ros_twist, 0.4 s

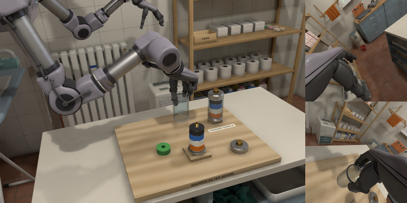R 505 -221 168, 0 0 -100, 82 58 0, 51, tips 14 14 124, 23 80 125, 5 79 125, -12 41 58, -27 39 53. L 592 425 295, 0 0 -100, -100 0 0, 96, tips 15 12 123, 26 -105 124, 5 -106 125, -16 -106 122, -40 -102 103. Base. Camera 212 -986 593, 21 86 -47, 96 -28 -8

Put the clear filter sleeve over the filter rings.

right_twist: {linear: {x: -0.001, y: -0.177, z: 0.137}, angular: {x: 0.00, y: -0.01, z: -0.48}}
right_gripper: {position: 0.036}
right_thumb: {thumb_x: 0.000, thumb_y: 0.000, thumb_z: 0.000}
right_index: {index_x: 0.000, index_y: 0.000, index_z: 0.000}
right_middle: {middle_x: 0.000, middle_y: 0.000, middle_z: 0.000}
right_ring: {ring_x: 0.000, ring_y: 0.004, ring_z: -0.006}
right_little: {little_x: 0.000, little_y: 0.001, little_z: -0.003}
left_twist: {linear: {x: 0.000, y: 0.000, z: 0.000}, angular: {x: 0.00, y: 0.00, z: 0.00}}
left_gripper: {position: 0.096}
left_thumb: {thumb_x: 0.000, thumb_y: 0.000, thumb_z: 0.000}
left_index: {index_x: 0.000, index_y: 0.000, index_z: 0.000}
left_middle: {middle_x: 0.000, middle_y: 0.000, middle_z: 0.000}
left_ring: {ring_x: 0.000, ring_y: 0.000, ring_z: 0.000}
left_little: {little_x: 0.000, little_y: 0.000, little_z: 0.000}
cmd_vel: {linear: {x: 0.000, y: 0.000}, angular: {z: 0.000}}
